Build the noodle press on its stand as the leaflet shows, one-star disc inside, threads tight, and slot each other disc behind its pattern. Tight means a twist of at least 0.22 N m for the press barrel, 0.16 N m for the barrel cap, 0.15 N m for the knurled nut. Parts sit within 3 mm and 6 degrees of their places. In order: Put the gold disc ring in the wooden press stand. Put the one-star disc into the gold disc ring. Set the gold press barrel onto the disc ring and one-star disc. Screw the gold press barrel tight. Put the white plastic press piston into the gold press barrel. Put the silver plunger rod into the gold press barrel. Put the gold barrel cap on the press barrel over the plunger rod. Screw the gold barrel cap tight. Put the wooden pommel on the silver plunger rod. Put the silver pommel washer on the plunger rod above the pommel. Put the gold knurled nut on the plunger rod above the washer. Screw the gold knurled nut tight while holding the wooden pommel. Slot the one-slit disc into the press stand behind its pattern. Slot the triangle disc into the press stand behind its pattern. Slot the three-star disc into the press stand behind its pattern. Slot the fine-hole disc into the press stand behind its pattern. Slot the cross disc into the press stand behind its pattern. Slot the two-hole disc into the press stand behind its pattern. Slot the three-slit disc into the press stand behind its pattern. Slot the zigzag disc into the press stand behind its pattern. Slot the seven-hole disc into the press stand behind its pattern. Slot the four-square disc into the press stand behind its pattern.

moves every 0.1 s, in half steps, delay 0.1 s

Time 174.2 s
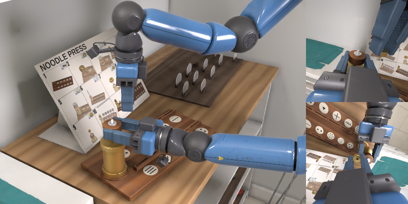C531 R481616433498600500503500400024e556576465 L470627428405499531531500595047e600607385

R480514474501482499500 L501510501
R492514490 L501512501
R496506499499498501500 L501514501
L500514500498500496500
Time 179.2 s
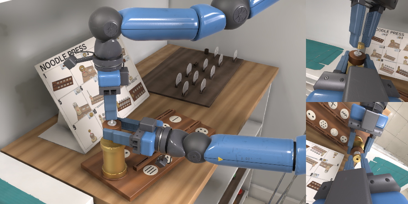C531 R473617427500600500515500401024e546558459 L470627428405498531531500595047e599607386

R527498503
R513512501
hold
R500504500
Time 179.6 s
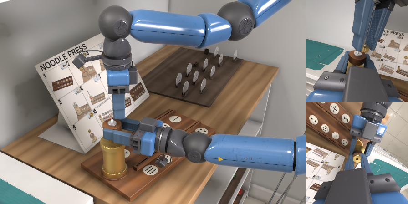C531 R477617428500600500515500401024e550566460 L470627428405498531531500595047e599607386

hold
hold
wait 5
R497500500
R493500499
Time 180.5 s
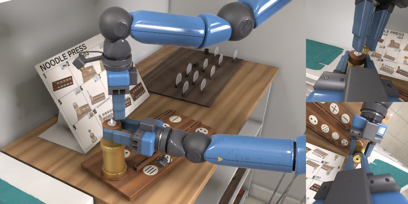C531 R477617428500600500515500401024e550566460 L470627428405498531531500595047e599607386

R490500499
R487500499
R487500499
R490498499
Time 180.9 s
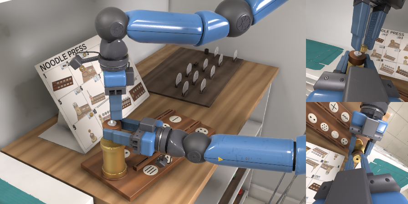C531 R475617428500600500515500401024e548563460 L470627428405498531531500595047e599607386

R490500499
R490500499
R490502499
R493506499
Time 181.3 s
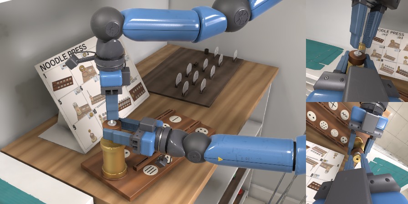C531 R473617427500600500515500401024e546560459 L470627428405498531531500595047e599607386

R497508500
R500510500
R500512500
R500510500
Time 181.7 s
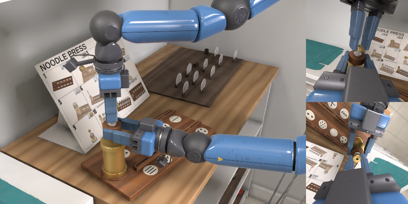C531 R473619427500600500515500401024e546558459 L470627428405498531531500595047e599607386

R500506500
hold
R499502501
hold
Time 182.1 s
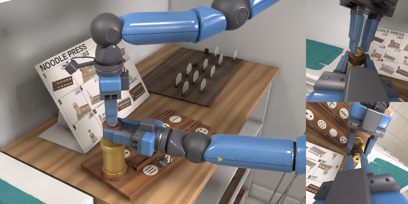C531 R473620427500600500515500401024e546558459 L470627428405498531531500595047e599607386

hold
L500510500500500497500
L500516500500500494500
L500518500
hold
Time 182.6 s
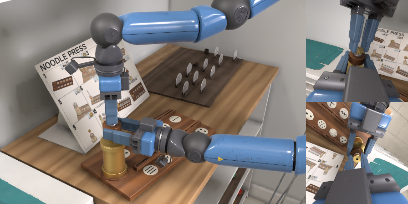C531 R473620427500600500515500401024e546558459 L470627428405498531531500595047e599607386

hold
R497502500500550497500
R497502500500600497500
R497502500500616500500
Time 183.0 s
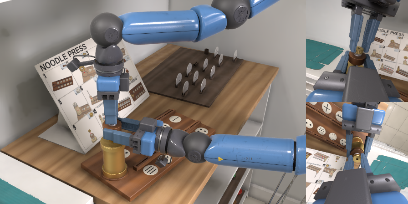C531 R473620427500600500489500401024e546558459 L470627428405498531531500595047e599607386

R497502500500616500500
R497502500499616499500
R496502499499618499500
R496502499500618500500
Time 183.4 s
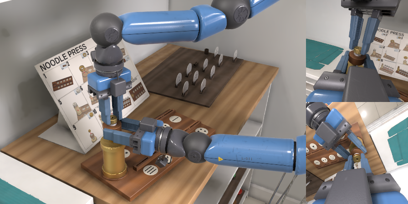C531 R473620427500600500416500445024e546558459 L470627428405498531531500595047e599607386

R496502499500618500500
R496502499500618500500
R496502499499618501500
R496502499499616501500
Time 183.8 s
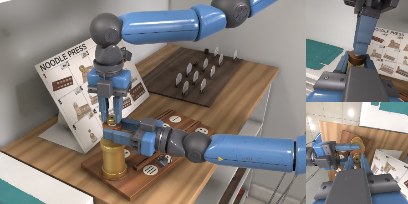C531 R473620427500600500405500531024e545557459 L470627428405498531531500595047e599607386

R494502500500616500500
R494502500500618500500
R496502502500618500500
R497500500500618500500
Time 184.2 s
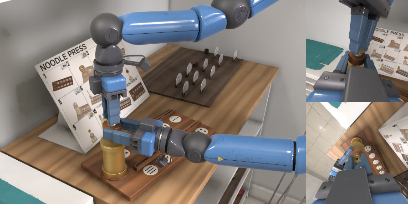C531 R473621427500600500464500593024e545558459 L470627428405498531531500595047e599607386

R497498500500618500500
R496498502500618500500
R496498502500618500500
R496498502500618500500 L500518500
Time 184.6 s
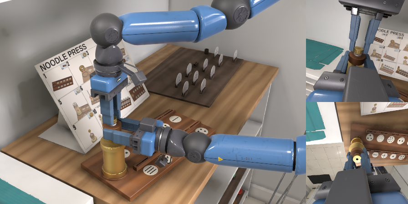C531 R473621427500600500540500591024e546558459 L470627428405498531531500595047e599607386

R497498500500616500500
R497498500500616500500
R497498500500618500500
R497498500500618500500
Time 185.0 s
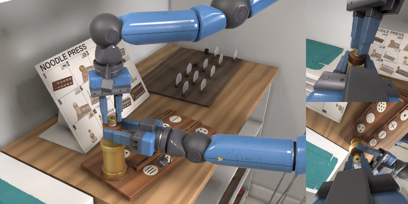C531 R473621427500600500597500526024e545557459 L470627428405498531531500595047e599607386

R497498500501618501500
R497498500501618501500
R497498500500610500500
R497498500500568500500
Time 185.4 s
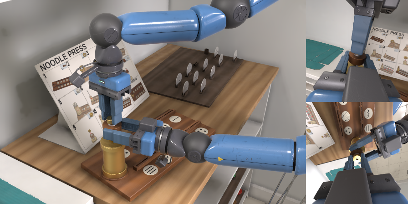C531 R473621427501600500574500433024e545557459 L470627428405498531531500595047e599607386

hold
hold
hold
R497500500500500500500
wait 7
R497502500500500500510
hold
hold
hold
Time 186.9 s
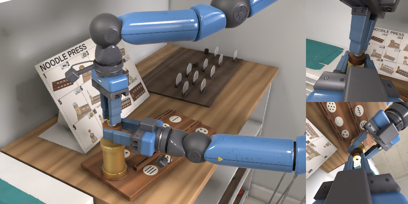C531 R473621427501600500560500420024e545557459 L470627428405498531531500595047e599607386

hold
hold
R497502500500490500500
R497502500500450500500
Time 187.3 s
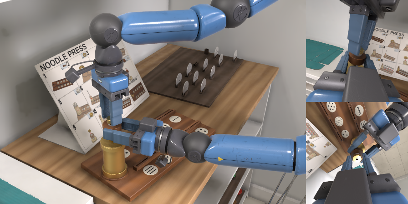C531 R473621427500600500560500420034e545557459 L470627428405498531531500595047e599607386

R497502500500410500500
R497502500500392500500
R497502500500390500500
R496504502500390500500
